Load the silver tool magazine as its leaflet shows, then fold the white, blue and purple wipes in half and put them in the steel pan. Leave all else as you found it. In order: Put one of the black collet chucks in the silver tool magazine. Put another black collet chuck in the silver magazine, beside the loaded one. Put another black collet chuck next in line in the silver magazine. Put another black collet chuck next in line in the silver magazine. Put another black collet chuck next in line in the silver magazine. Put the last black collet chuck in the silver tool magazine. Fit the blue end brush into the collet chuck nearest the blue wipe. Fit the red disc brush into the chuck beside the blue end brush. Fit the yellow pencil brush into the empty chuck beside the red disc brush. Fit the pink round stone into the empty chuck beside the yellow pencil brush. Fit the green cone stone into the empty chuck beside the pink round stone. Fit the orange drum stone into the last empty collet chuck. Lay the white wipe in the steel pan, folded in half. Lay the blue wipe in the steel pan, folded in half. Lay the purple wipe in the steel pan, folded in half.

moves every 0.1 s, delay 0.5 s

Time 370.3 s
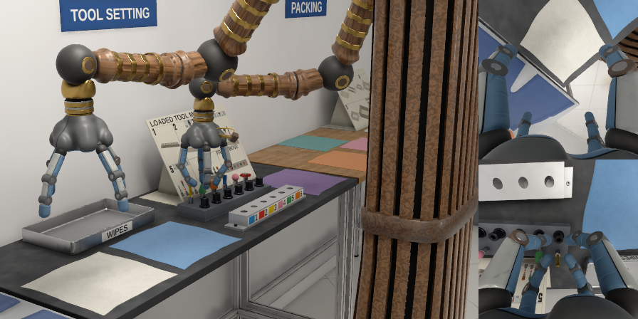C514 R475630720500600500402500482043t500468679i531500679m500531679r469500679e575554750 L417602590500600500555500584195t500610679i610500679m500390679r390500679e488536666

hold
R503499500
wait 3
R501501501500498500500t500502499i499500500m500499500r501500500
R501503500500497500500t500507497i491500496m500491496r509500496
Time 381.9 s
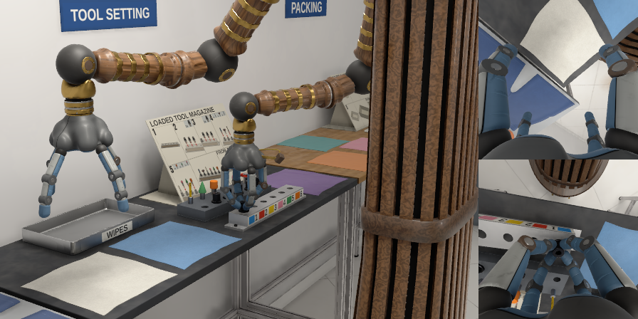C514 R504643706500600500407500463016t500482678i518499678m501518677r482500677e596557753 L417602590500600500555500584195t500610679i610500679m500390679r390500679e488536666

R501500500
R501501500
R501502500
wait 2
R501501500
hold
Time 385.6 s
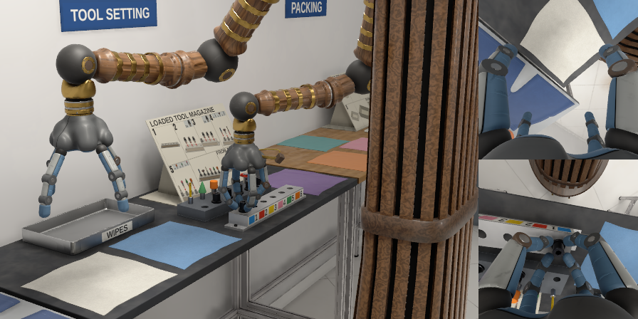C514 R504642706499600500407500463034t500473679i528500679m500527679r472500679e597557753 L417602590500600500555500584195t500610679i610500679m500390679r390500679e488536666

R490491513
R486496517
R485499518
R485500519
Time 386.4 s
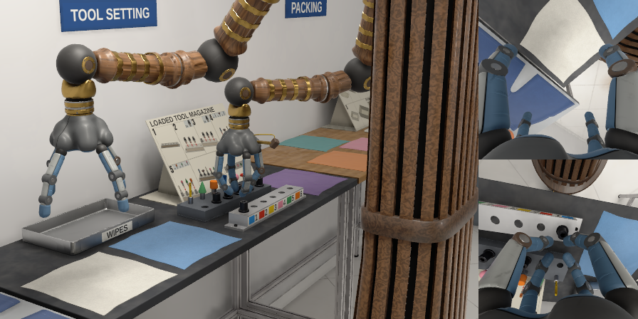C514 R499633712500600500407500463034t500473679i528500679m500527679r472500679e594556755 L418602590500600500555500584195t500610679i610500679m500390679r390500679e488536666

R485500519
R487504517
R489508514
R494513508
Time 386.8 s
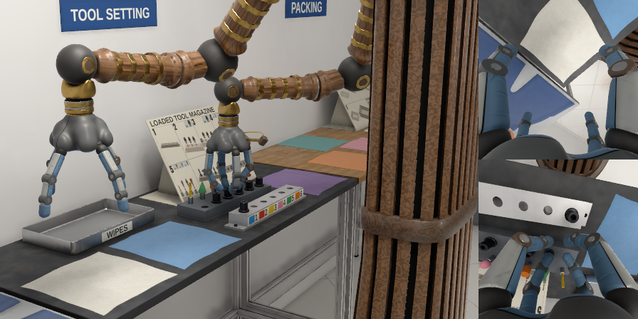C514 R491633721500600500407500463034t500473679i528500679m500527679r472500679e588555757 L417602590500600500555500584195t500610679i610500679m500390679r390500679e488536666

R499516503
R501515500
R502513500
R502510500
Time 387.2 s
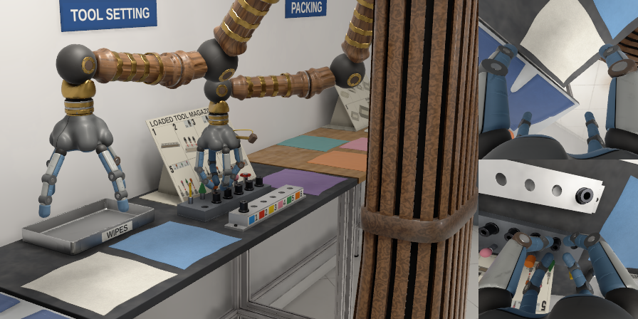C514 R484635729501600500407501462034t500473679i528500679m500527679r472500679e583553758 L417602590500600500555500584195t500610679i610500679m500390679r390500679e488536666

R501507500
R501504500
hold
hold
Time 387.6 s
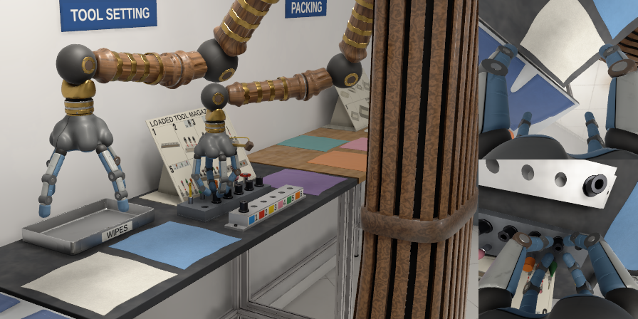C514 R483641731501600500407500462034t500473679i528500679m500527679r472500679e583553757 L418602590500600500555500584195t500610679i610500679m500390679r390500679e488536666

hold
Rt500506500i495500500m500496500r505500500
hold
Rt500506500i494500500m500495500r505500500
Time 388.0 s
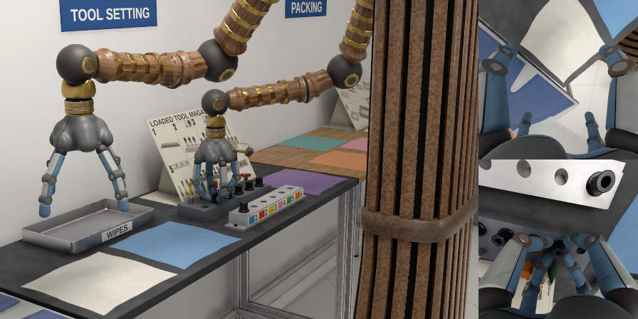C514 R483644731500600500407500463034t500473679i528500679m500527679r472500679e583554756 L417602590500600500555500584195t500610679i610500679m500390679r390500679e488536666

Rt500506500i494500500m500495500r505500500
Rt500506500i494500500m500495500r505500500
Rt500500499i494500500m500495500r506500500
Rt500506496i493500496m500493496r507500496
Rt500516490i479500486m500479487r521500487
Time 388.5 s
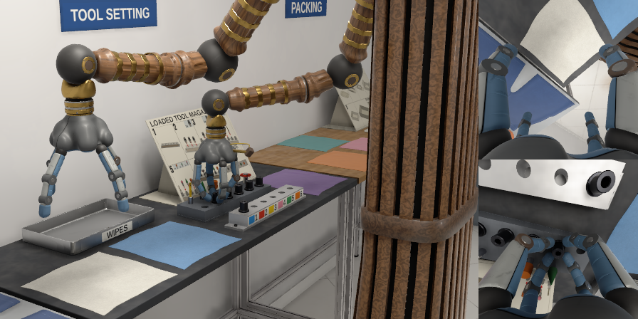C514 R483644731500600500407500462026t500478679i524500679m500524679r476500679e583554756 L417602590500600500555500584195t500610679i610500679m500390679r390500679e488536666

Rt500525485i467500476m500467477r533501476
Rt500527483i463501473m500463473r536501473
Ri465501475r536500474
hold
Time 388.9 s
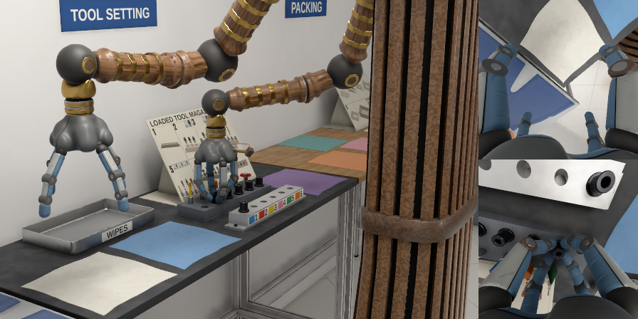C514 R483644731500600500407500462021t500480680i520500680m500521680r480500680e583554756 L418602590500600500555500584195t500610679i610500679m500390679r390500679e488536666

Rt500525484
Ri465502474m499463473
hold
R501497500
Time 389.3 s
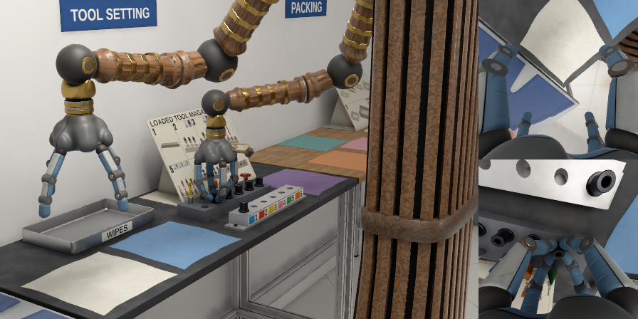C514 R483645731500600500407500462017t500484678i518499678m501520678r481500678e583554756 L417602590500600500555500584195t500610679i610500679m500390679r390500679e488536666

R501494500
R501491500
R502489500
R502486500
R501484500
R502482499
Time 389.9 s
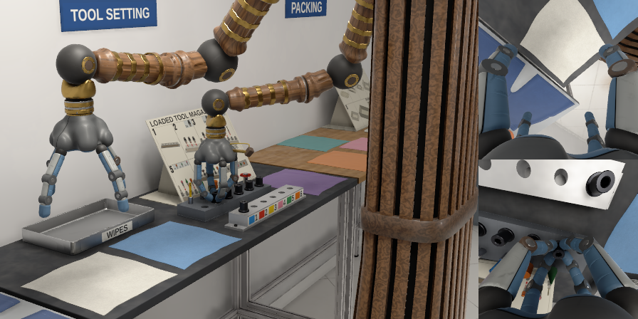C514 R483643731500600500407500462017t500484678i518499678m501520678r481500678e583554756 L417602590500600500555500584195t500610679i610500679m500390679r390500679e488536666

R504481498
R509484497t500524484i465503475m498463473
R515490494
R520495491
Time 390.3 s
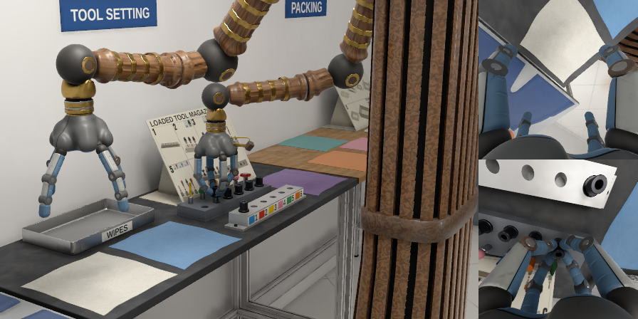C514 R483639731500600500407500462017t500484678i518499678m501520678r481500678e584553757 L417602590500600500555500584195t500610679i610500679m500390679r390500679e488536666

R522498490
R523499490
R523499490500501500500
R522500491
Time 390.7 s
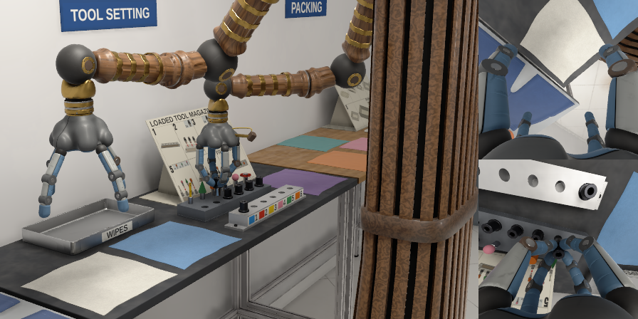C514 R487632729500600500407500463017t500484678i517500678m500520678r481500678e587554758 L417602590500600500555500584195t500610679i610500679m500390679r390500679e488536666

R522500491
R521499491
R520499492500500499500
R519499493
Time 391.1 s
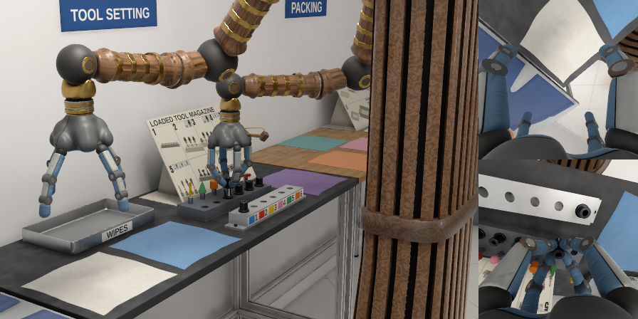C514 R496631725499600500407499463017t500484678i517500678m500520678r481500678e596555757 L418602590500600500555500584195t500610679i610500679m500390679r390500679e488536666

R517499492
R514502494
R511505495
R507507497
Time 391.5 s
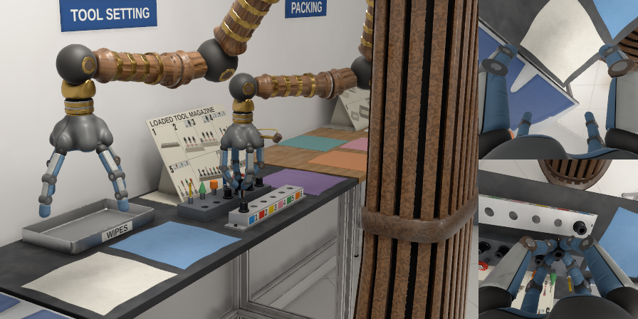C514 R504631721499600500407499463017t500484678i517500678m500520678r481500678e601555759 L418602590500600500555500584195t500610679i610500679m500390679r390500679e488536666

R504506498t500524485i466504475r537500473
R502504500
hold
hold
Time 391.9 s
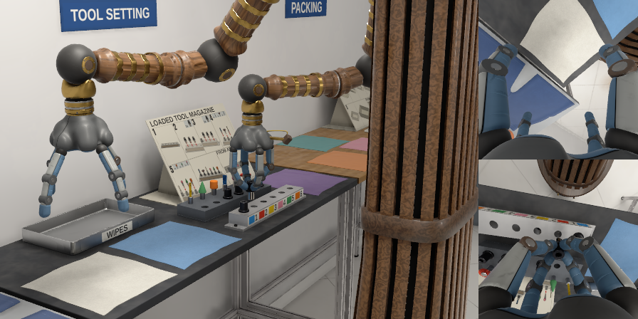C514 R511633718499600500407500463017t500484678i517500678m500520678r481500678e605553761 L418602590500600500555500584195t500610679i610500679m500390679r390500679e488536666

hold
R502500500
R503502500
R503503500m499462472
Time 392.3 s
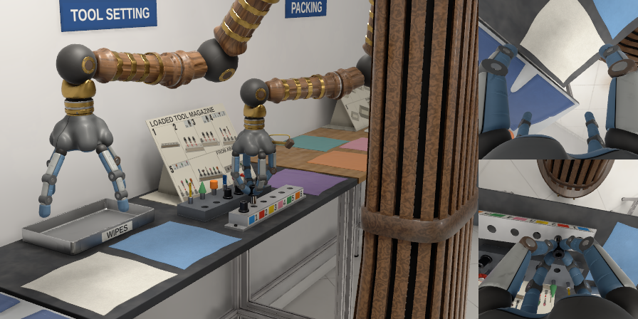C514 R512635718500600500407500463017t500484678i517500678m500520678r481500678e606553761 L417602590500600500555500584195t500610679i610500679m500390679r390500679e488536666

R502504500
R501504500
R501504499
R501504499
R501504500
R501504500
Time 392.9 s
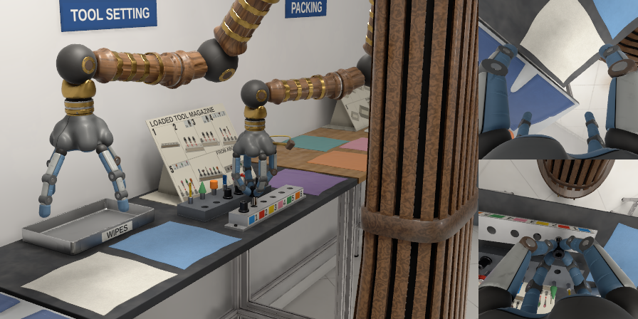C514 R512636718500600500407500463017t500484678i517500678m500520678r481500678e606553762 L418602590500600500555500584195t500610679i610500679m500390679r390500679e488536666

R501504500
R501504500
R501504500
R502504499
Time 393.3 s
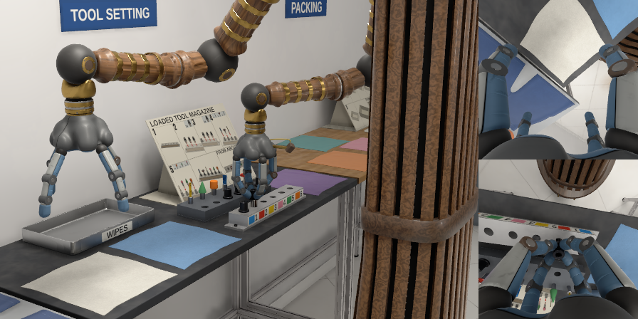C514 R512638718500600500407500463017t500484678i517500678m500520678r481500678e606553761 L418602590500600500555500584195t500610679i610500679m500390679r390500679e488536666

R502504499
R501505500
R501505500
R501503500t499523486i466505476
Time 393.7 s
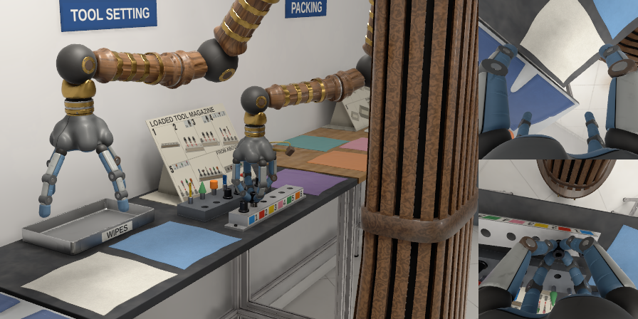C514 R512641718500600500407500463017t500484678i517500678m500520678r481500678e606554761 L418602590500600500555500584195t500610679i610500679m500390679r390500679e488536666

hold
hold
R501499500
Ri466504476m499461471
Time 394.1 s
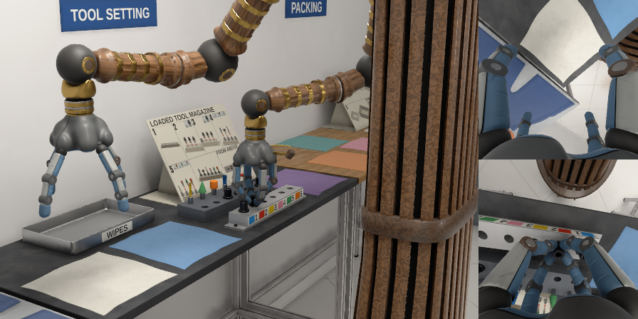C514 R512644718500600500407500463017t500484678i517500678m500520678r481500678e605554761 L418602590500600500555500584195t500610679i610500679m500390679r390500679e488536666

hold
hold
R501500500t500514492i478503487m499475484r524501485
Rt500502499i496501498m500495498r504500498
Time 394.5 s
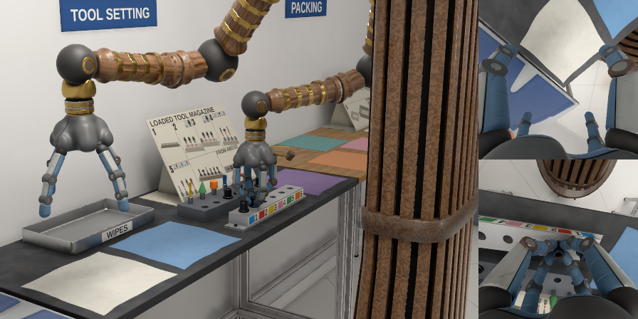C514 R512644718500600500407500463017t500484678i517500678m500520678r481500678e605554761 L418602590500600500555500584195t500610679i610500679m500390679r390500679e488536666

Rt500499500i501500500m500501500r499500500
Rt500499500i501500500m500501500r499500500
Rt500498499i501500499m500501499r499500499
Rt500498499i502500499m500502499r498500499
Rt500492500i507500500m500507500r493500500
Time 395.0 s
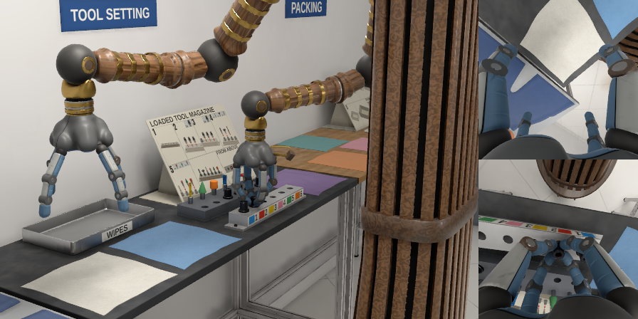C514 R512644718500600500407500463017t500484678i518500678m500520678r481500678e605554761 L418602590500600500555500584195t500610679i610500679m500390679r390500679e488536666

Rt500492500i508500500m500507500r493500500
Ri506500501m500504501r496500501
Rt500498500m500499500
Rm500498500
hold
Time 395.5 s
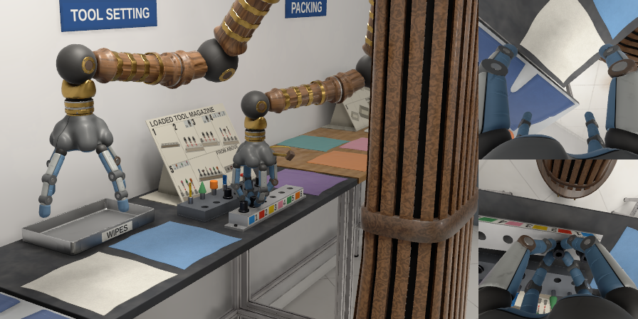C514 R512644718500600500407500463024t500480678i521500678m500524678r478500678e605554761 L417602590500600500555500584195t500610679i610500679m500390679r390500679e488536666

Ri499500500
hold
hold
R501497500
R501495500
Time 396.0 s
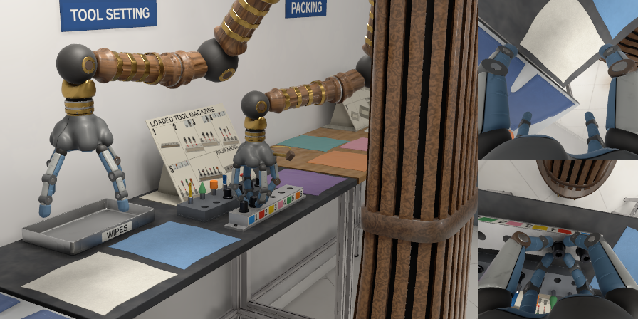C514 R512644718500600500407500463035t500473678i528500679m500527679r473500679e605554761 L418602590500600500555500584195t500610679i610500679m500390679r390500679e488536666

R501491500
R501488499
R501486499
R501484500
R498483503
R495484506
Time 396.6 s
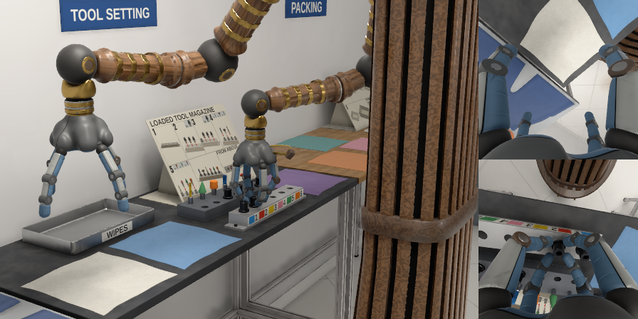C514 R512642718500600500407500463035t500473678i527500679m500527679r473500679e605554761 L418602590500600500555500584195t500610679i610500679m500390679r390500679e488536666

R491490511500501500500
R488496515500502500500
R486499517e492502495
R485500518500501500500
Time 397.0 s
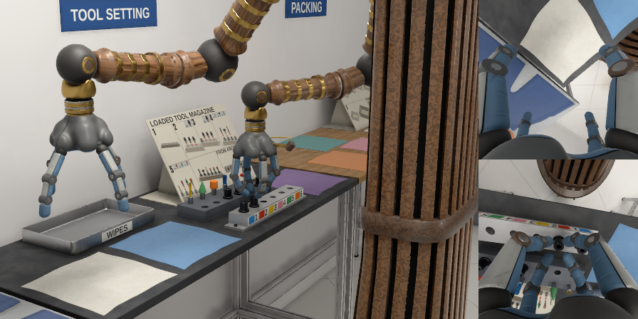C514 R512635718500600500407500463035t500473678i527500679m500527679r473500679e606553763 L418602590500600500555500584195t500610679i610500679m500390679r390500679e488536666

R485500518
R485500518501501501500
R484499518501502501500
R485499519
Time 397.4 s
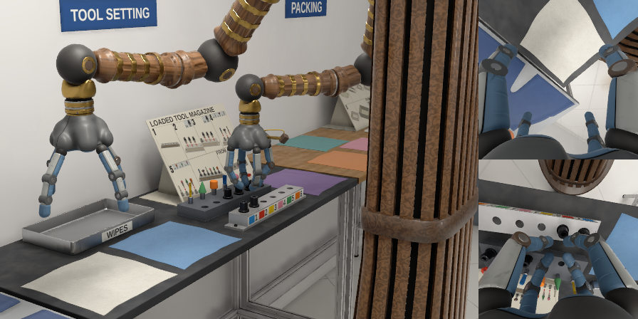C514 R507632724500600500406500465035t500473678i527500679m500527679r473500679e604552763 L418602590500600500555500584195t500610679i610500679m500390679r390500679e488536666

R486499518500501500500
R486500517500501501500
R489505514500501501500
R493511510
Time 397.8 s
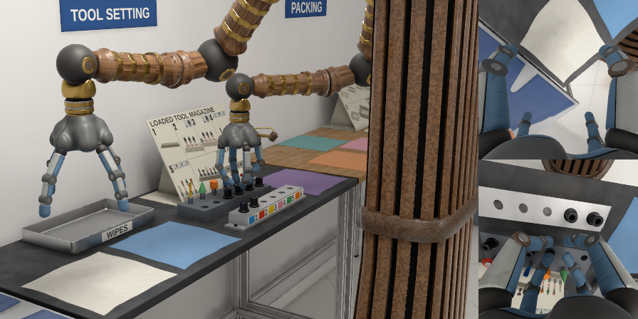C514 R500633732500600500406500466035t500473678i527500679m500527679r473500679e600553762 L418602590500600500555500584195t500610679i610500679m500390679r390500679e488536666

R497514505
R499515502
R501514500
R501512499
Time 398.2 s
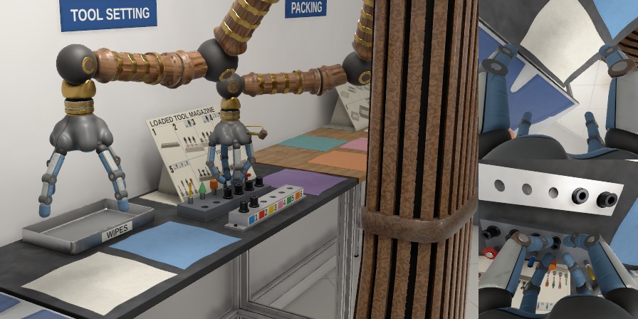C514 R493633740500600500405500468034t500473678i527500679m500527679r473500679e595552763 L417602590500600500555500584195t500610679i610500679m500390679r390500679e488536666

R502509499
R501506499
R501503500
hold
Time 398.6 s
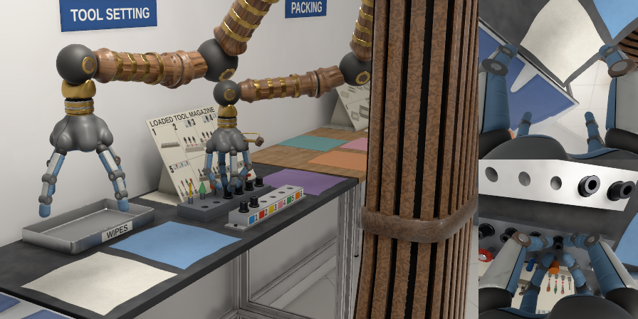C514 R492640742500600500405500468034t500473678i527500679m500527679r473500679e593552762 L418602590500600500555500584195t500610679i610500679m500390679r390500679e488536666

hold
hold
Rt500504500i495500500m500496500r505500500
hold
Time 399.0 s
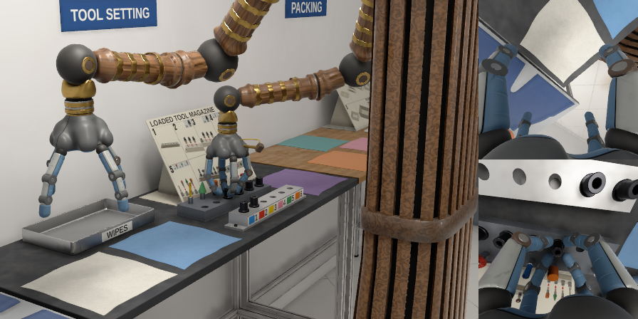C514 R492643742500600500405500468034t500473678i527500679m500527679r473500679e593553761 L418602590500600500555500584195t500610679i610500679m500390679r390500679e488536666

Rt500504500i495500500m500495500r506500500
Rt500504501i494500500m500495500r506500500
Rt500504501i495500500m500495500r506500500
Rt500505500i494500500m500495500r501500499
Rt500501499i499500499m500498500
Rt500510494i484500491m500486492r517500491
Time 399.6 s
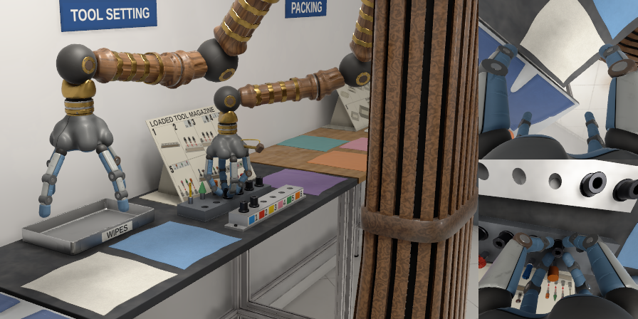C514 R492643742500600500405500468028t500476678i523500679m500524679r476500679e593553761 L418602590500600500555500584195t500610679i610500679m500390679r390500679e488536666

Rt500518489i474500483m500475484r529500483
Rt500519489i472500482m500473482r530500482
Rr528500483
Rm499475484
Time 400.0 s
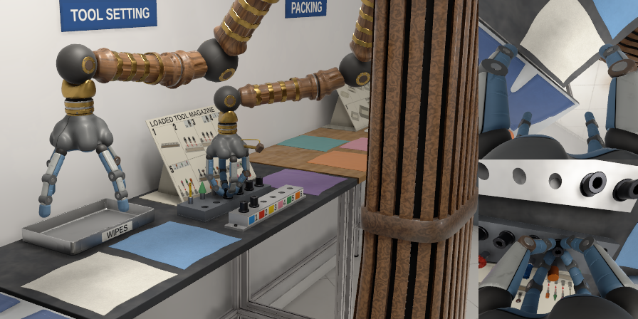C514 R492643742500600500405500468021t500480680i519500680m500520680r478500680e593553761 L418602590500600500555500584195t500610679i610500679m500390679r390500679e488536666

hold
Rm498475484r527499484
hold
R501497500
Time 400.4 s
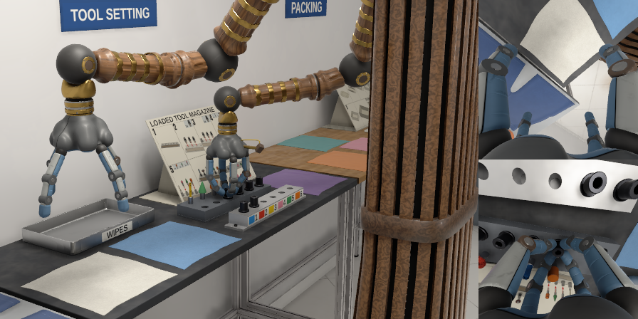C514 R492644742500600500405500468017t500481678i518500679m501518678r482501678e593553761 L417602590500600500555500584195t500610679i610500679m500390679r390500679e488536666

R501495500
R501492500
R502489499
R501486499
R501484499t500519489i471502481m498473483r529498482
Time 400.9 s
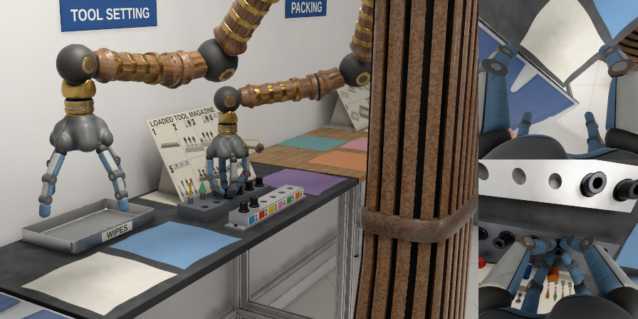C514 R492644742500600500405500468017t500482678i518500679m501518678r482501679e593553761 L418602590500600500555500584195t500610679i610500679m500390679r390500679e488536666

R502482499t500521487i467502477m498470479r532498478
R503481499t500523485i464502474m498467476r535498475
R508484497t500524484i463501473m498465474r537498473
R515490494
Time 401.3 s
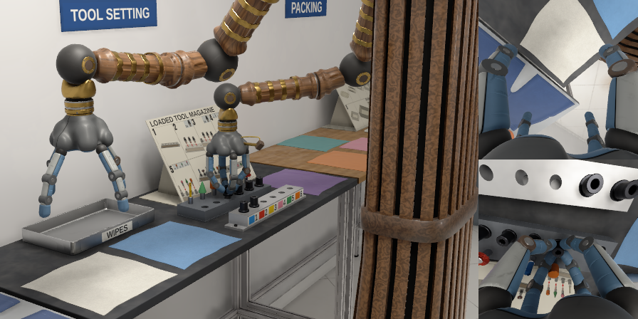C514 R492640742500600500405500468017t500482678i518500679m501518678r482501679e593552762 L417602590500600500555500584195t500610679i610500679m500390679r390500679e488536666

R520495492m498465475
R521497491
R522499491
R522500491
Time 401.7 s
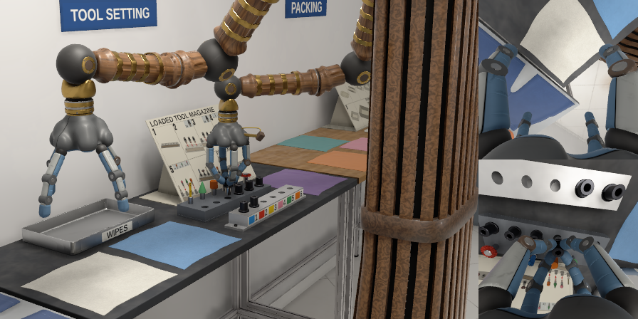C514 R493632741500600500405500468016t500482678i518500678m500518678r482500679e595552763 L417602590500600500555500584195t500610679i610500679m500390679r390500679e488536666

R522499491
R521499491
R520499491
R520499491
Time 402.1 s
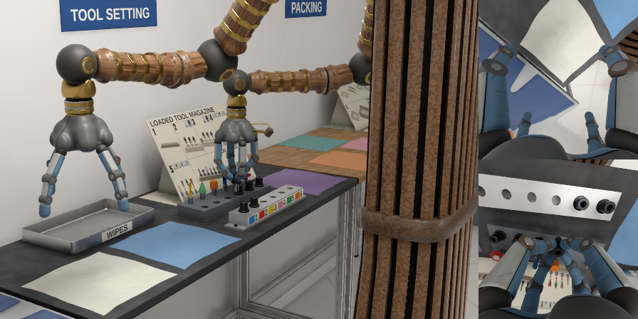C514 R499631738499600500405499468016t500482678i518500678m500518678r482500679e601552763 L418602590500600500555500584195t500610679i610500679m500390679r390500679e488536666

R519499492
R517500493
R514502494
R510505496
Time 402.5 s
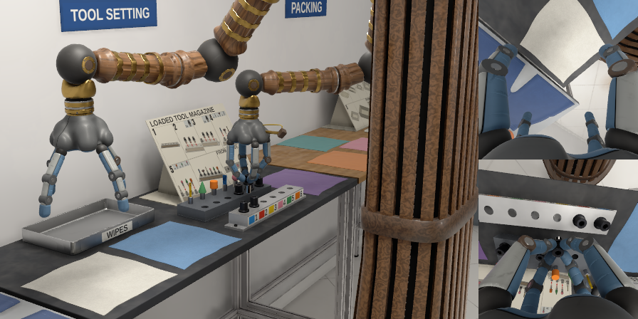C514 R510631734499600500405499468016t500482678i518500678m500518678r482500679e610551766 L418602590500600500555500584195t500610679i610500679m500390679r390500679e488536666

R506506497
R504506498
R502504499
hold
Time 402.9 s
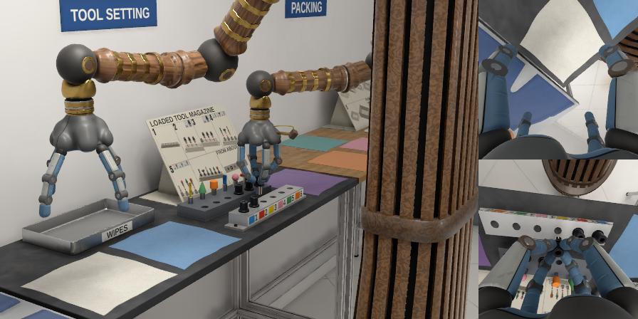C514 R516631731499600500405499468016t500482678i518500678m500518678r482500679e614549767 L418602590500600500555500584195t500610679i610500679m500390679r390500679e488536666

hold
R501499500
hold
R501501500
